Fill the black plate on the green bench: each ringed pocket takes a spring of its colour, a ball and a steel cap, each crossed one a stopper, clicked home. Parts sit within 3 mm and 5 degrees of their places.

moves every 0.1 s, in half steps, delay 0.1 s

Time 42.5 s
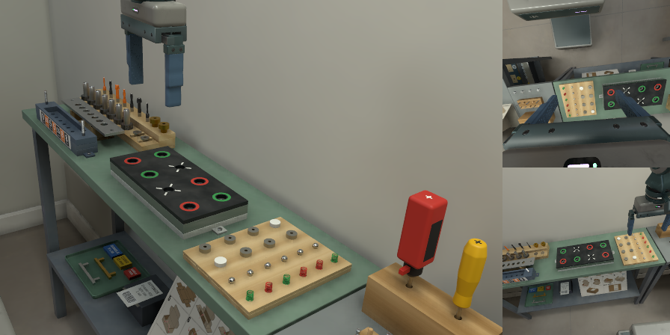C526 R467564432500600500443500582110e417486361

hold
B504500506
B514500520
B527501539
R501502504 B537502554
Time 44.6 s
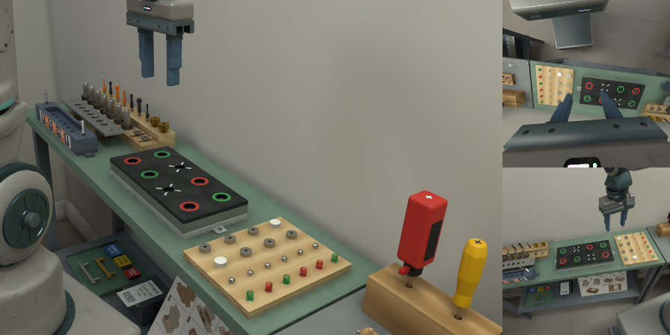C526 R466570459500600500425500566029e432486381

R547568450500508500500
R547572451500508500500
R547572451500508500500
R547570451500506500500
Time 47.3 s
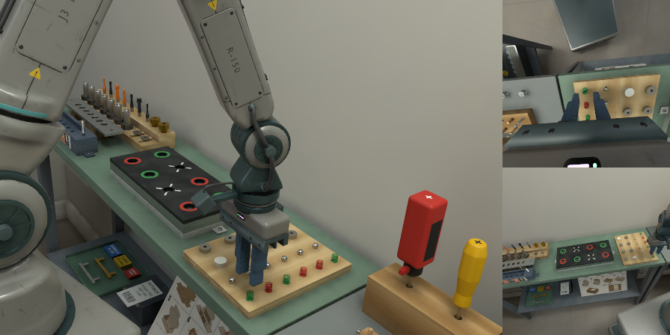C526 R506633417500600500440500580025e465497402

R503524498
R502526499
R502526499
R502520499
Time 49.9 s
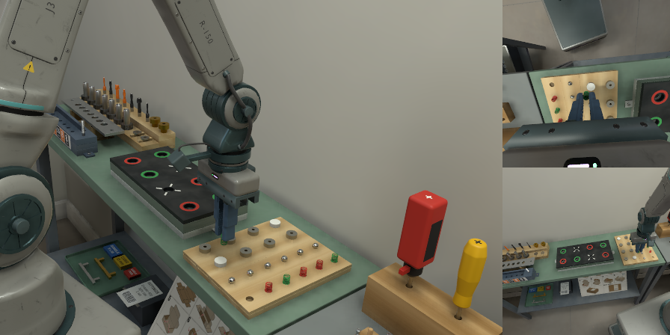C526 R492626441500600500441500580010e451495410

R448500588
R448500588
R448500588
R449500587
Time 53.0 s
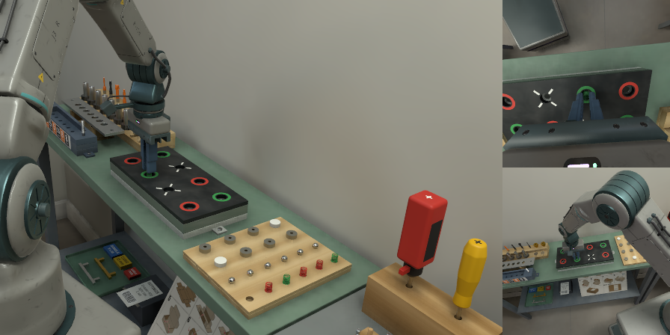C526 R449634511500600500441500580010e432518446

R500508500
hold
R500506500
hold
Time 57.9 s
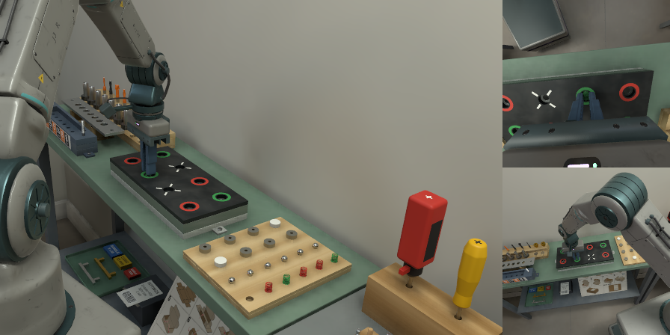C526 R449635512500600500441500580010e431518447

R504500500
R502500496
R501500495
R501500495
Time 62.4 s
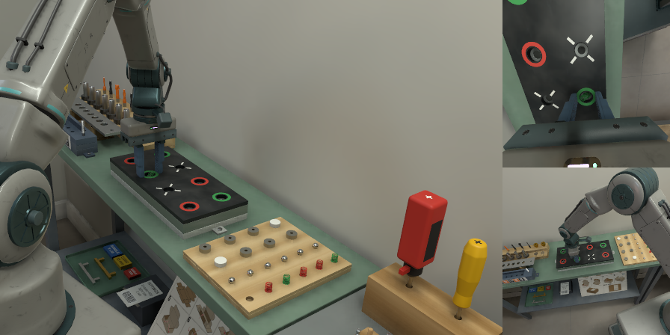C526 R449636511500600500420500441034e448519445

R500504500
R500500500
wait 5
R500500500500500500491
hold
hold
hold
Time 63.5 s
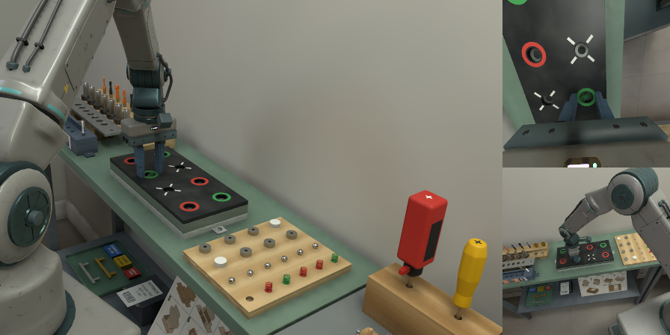C526 R449636512500600500420500441034e448519445

hold
hold
R500500500500500500496
hold
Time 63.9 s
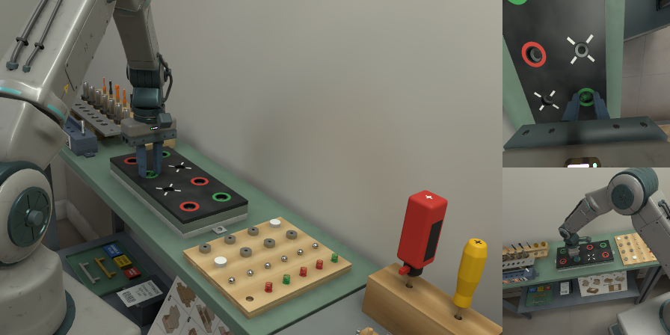C526 R449636512500600500420500441021e448519445

R500500500500500500497
hold
R500500500500500500496
hold
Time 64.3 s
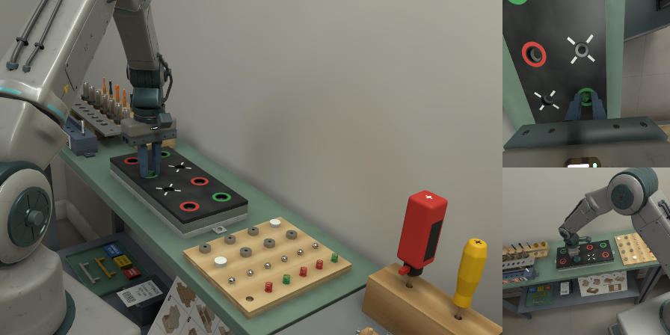C526 R449636512500600500420500441014e448519445

R498500501
hold
hold
hold
R502492499
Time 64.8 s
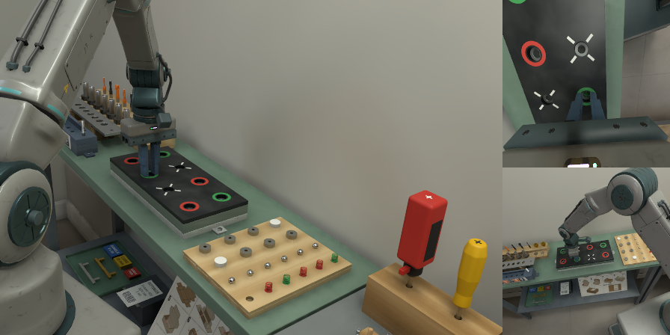C526 R449636512500600500420500441014e448519445

R502484496500502500500
R513478483500508500500
R526476466500516500512
R540482446500526500500
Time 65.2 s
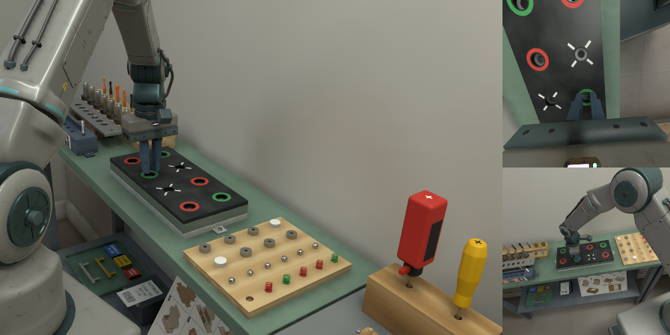C526 R452632508500600500416500446025e448515441

R550490432500536500500
R554496428500538500500
R555498425500538500500
R555500425500538500500
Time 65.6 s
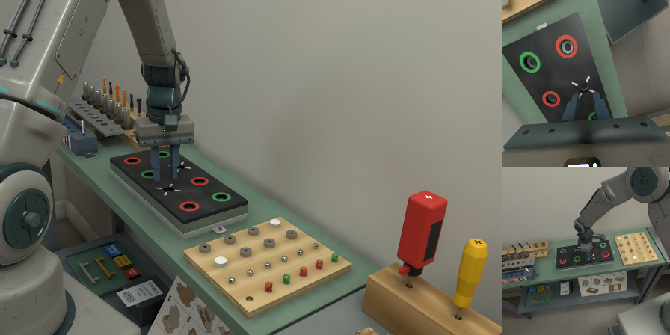C526 R463630493500600500404500471026e451508432

R555500425500538500500
R555500425500538500500
R553500426498538501500
R554500428498538501500
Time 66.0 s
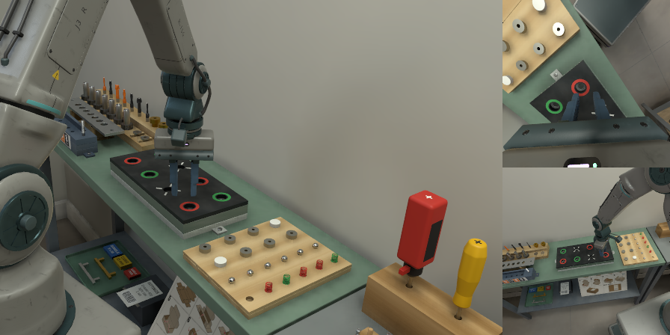C526 R475630476500600500400500499026e454503424

R556500426500538500500
R555500425500538500500
R555500425499536498500
R554500428499536498500
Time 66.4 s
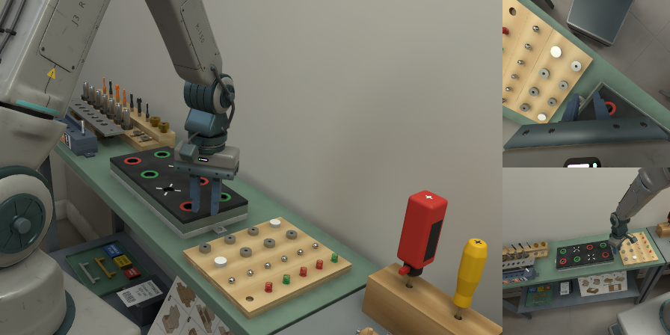C526 R487630460500600500404500527026e457500417

R553500426500538500500
R555500425500538500500
R556500426500538500500
R554500428498538501500
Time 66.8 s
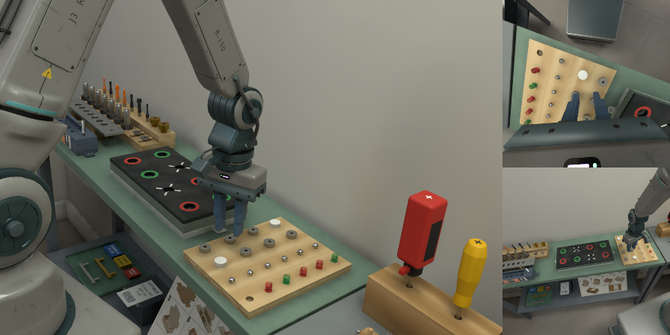C526 R499630444500600500416500554026e461498410

R554500428500538500500
R553502429500536500500
R549504433500532500500
R539510448500526500500
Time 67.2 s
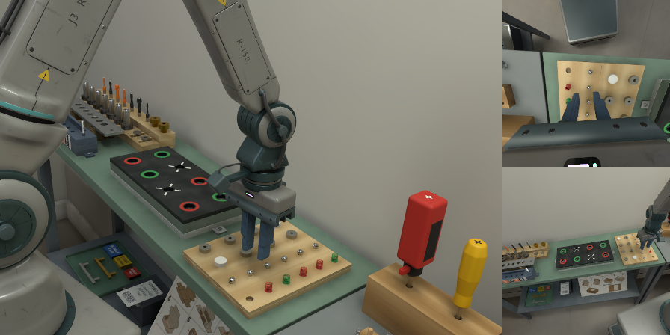C526 R510631428500600500433500574026e467498405

R528516465499520498500
R515520479
R506518491498504501500
R501512497
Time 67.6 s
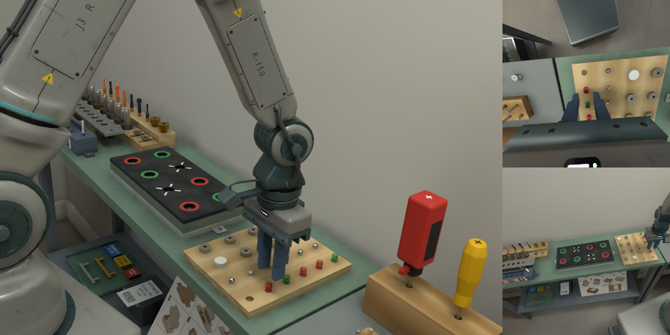C526 R514635423500600500441500580026e471501405

R501506502
R498504501
hold
R500500500
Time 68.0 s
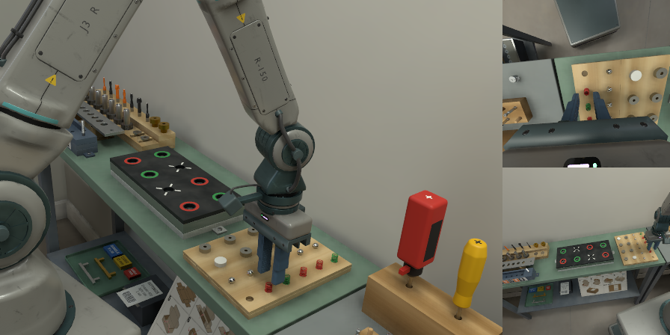C526 R514636423500600500441500580026e472501405

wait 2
R500508500
R500518500
R500522500
R498520501
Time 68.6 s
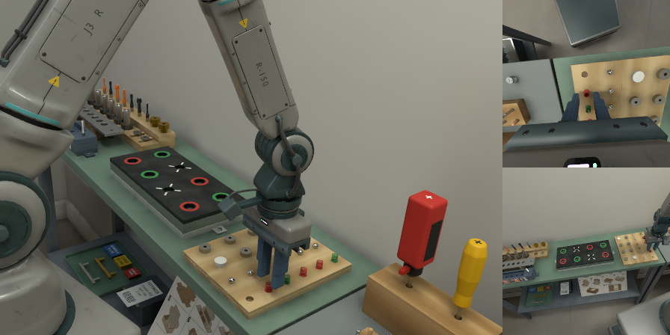C526 R514639423500600500441500580026e474503407

R498514501
R500508500
R500504500
hold
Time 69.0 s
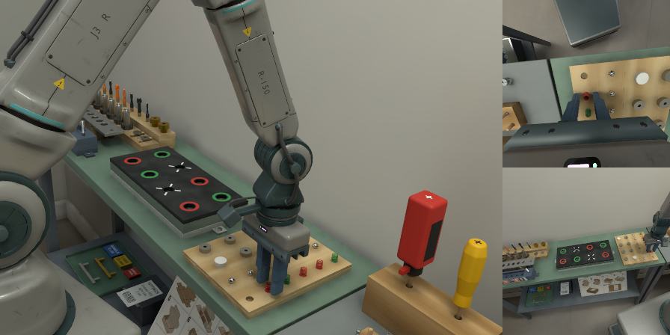C526 R514641423500600500441500580026e475504407

R500500500
R500500500500500500481
hold
hold
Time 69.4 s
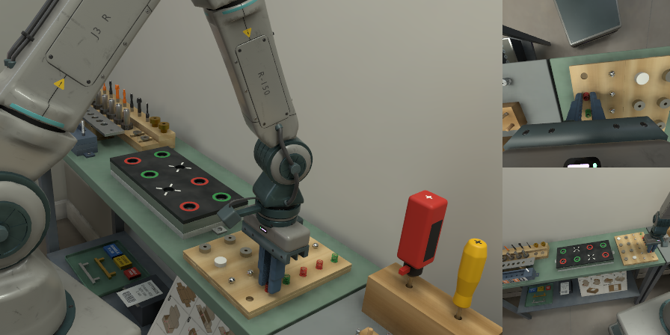C526 R514641423500600500441500580011e475504407

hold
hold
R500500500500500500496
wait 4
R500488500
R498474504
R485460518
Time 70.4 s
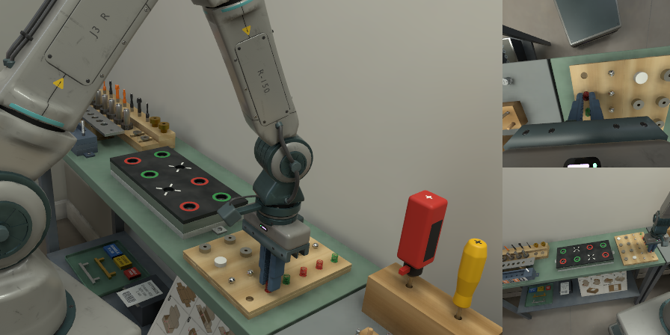C526 R514638423500600500441500580011e473503407

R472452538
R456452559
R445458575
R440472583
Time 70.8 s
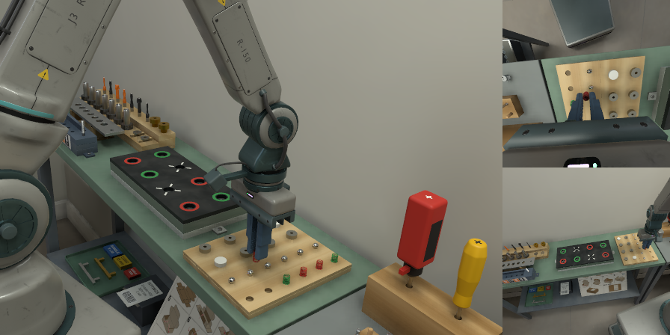C526 R505628435500600499441500580012e462498408

R439488586
R441496584
R441500584
R438500584502500499500
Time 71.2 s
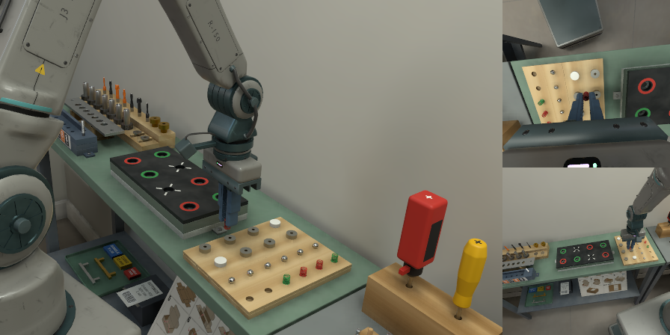C526 R492627454500600499441500581011e454498415

R438500584
R442500582e466514541
R447504574
R458510558
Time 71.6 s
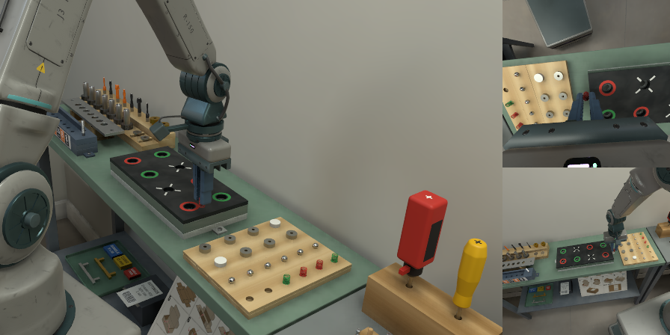C526 R479627472500600500441500581011e447501424

R471514541
R486514523
R495514510
R499510503
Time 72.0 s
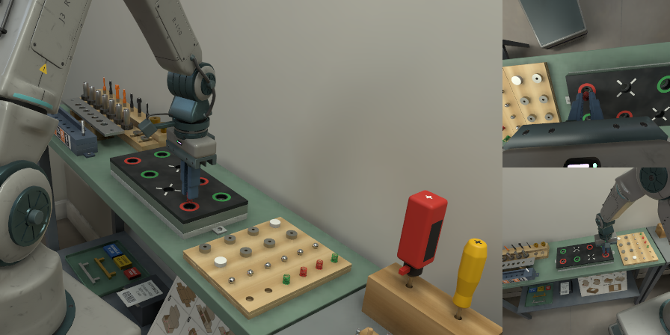C526 R475630478500600500441500581011e446504428

R500506500
hold
hold
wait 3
R502506499
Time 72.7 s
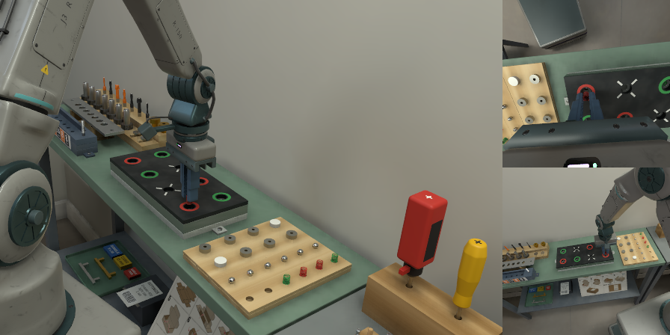C526 R475631478500600500441500581011e446504429

R502512499
R502514499
R500514500
R500510500
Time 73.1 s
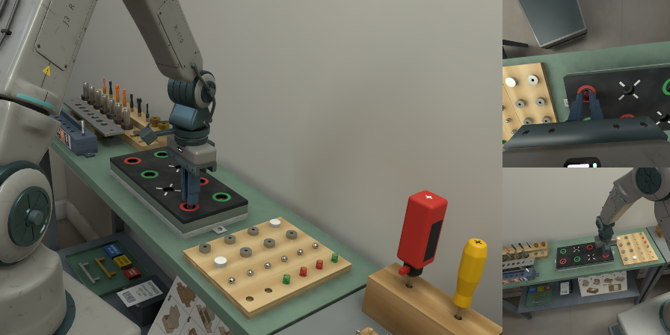C526 R476634477500600500441500581011e447505430

R500508500
R500506500
R500504500
R500502500
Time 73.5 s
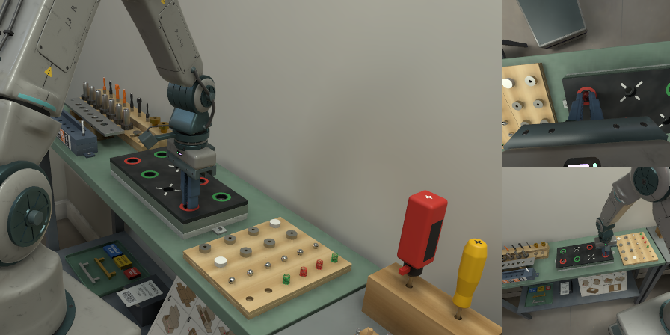C526 R475635478500600500441500581011e447506431

hold
hold
R500500500500500500515
hold
hold
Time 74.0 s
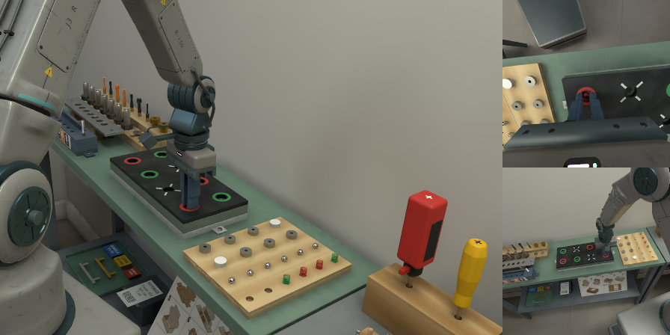C526 R475636478500600500441500581026e447506431

hold
hold
hold
R500492500
R503486498
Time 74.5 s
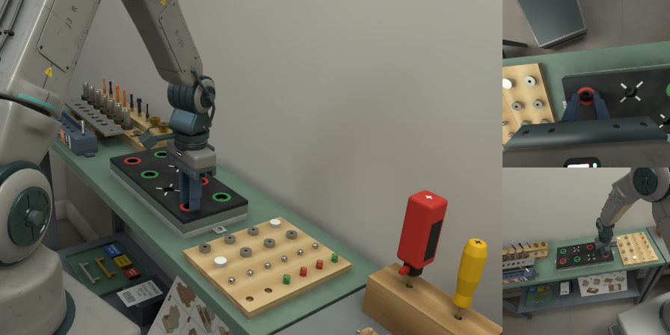C526 R475636478500600500441500581026e447506431

R514480485
R530478468
R549482449
R565490433
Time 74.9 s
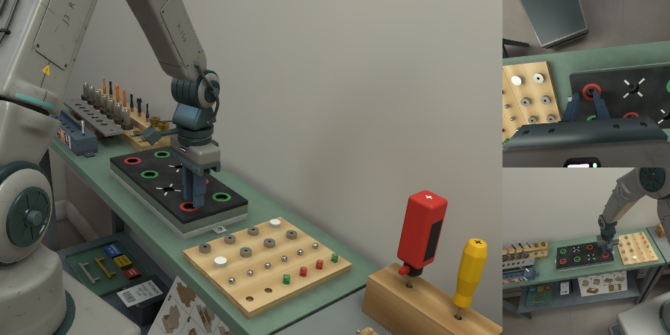C526 R480631473500600500441500581026e450503425

R571496424
R572500422
R573500423
R576500424
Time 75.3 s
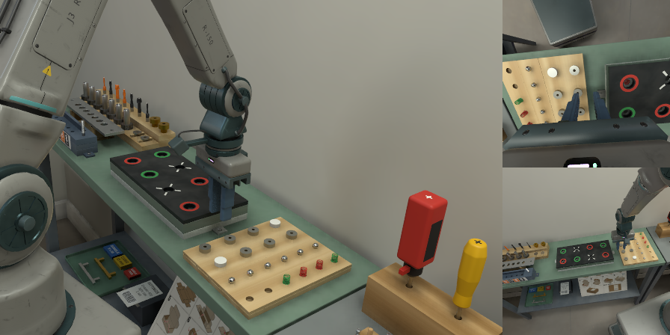C526 R495630456500600500441500581026e458501418

R575500422
R573500423
R569502428
R565506433
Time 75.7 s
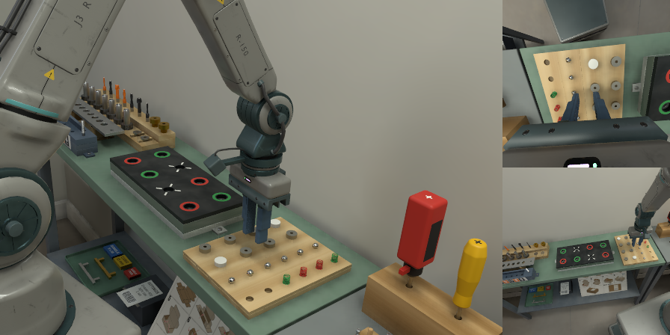C526 R511630440500600500441500581026e467501410

R551512446
R537516461
R521518480
R508518493
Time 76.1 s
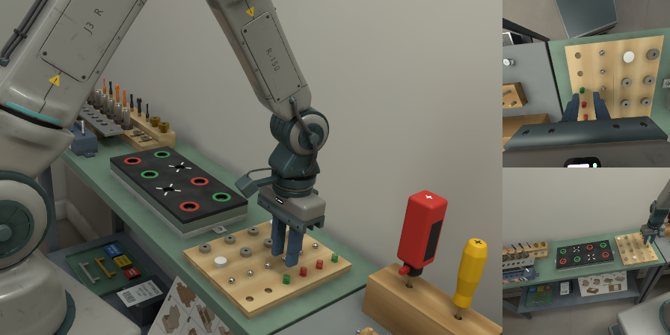C526 R522633429500600500441500581026e474503408

R501514497
R500506500
R500502500
hold
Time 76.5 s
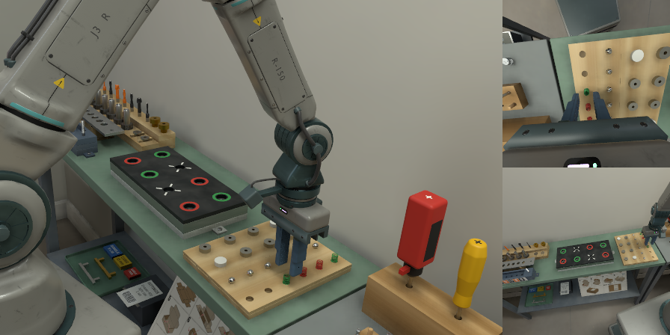C526 R522636429500600500441500581026e475504408

hold
hold
R500508500
R501518502
R501522502
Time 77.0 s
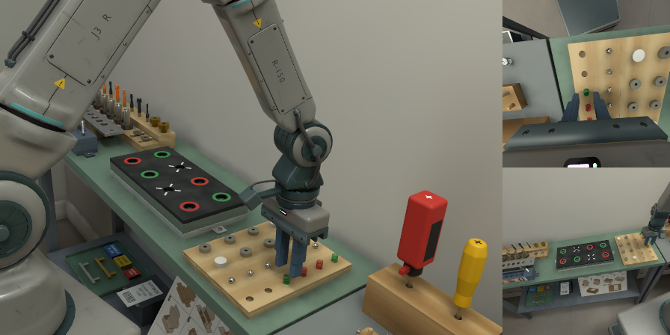C526 R522638429500600500441500581026e476505409

R500520500
R500514500
R500510500
hold
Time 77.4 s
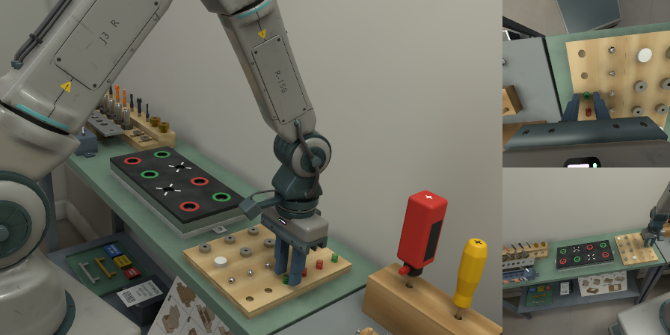C526 R522641429500600500441500581026e478507410

hold
R500498500500500500481
hold
R500500500
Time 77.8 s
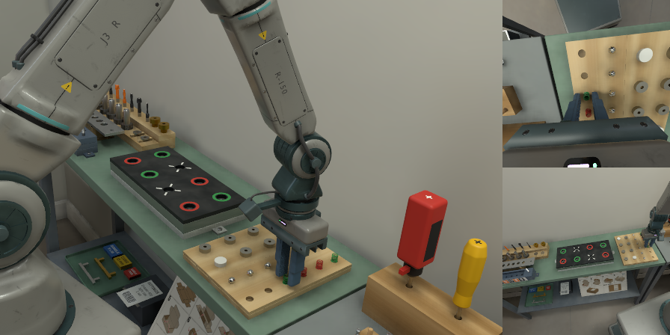C526 R522641429500600500441500581011e478507410

hold
hold
R500500500500500500496
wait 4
R498488501
R496476505
R489462521
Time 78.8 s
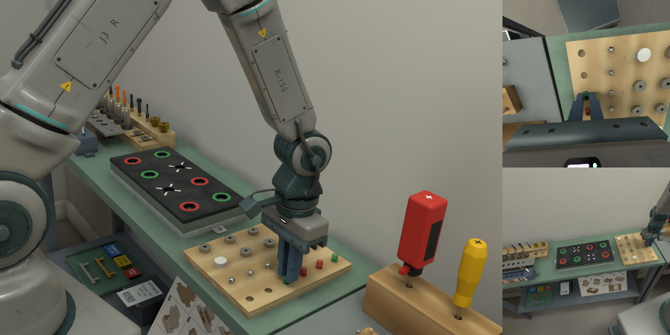C526 R522638429500600500441500581011e477506410

R478452541
R467450565
R456456582
R452474594
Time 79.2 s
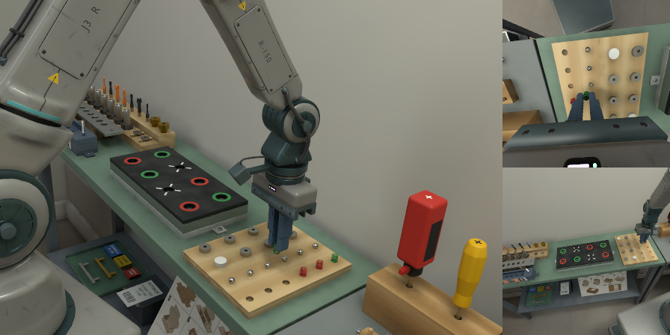C526 R515628442500600500441500581011e467501412

R452488594
R452496594
R452498594
R452500594
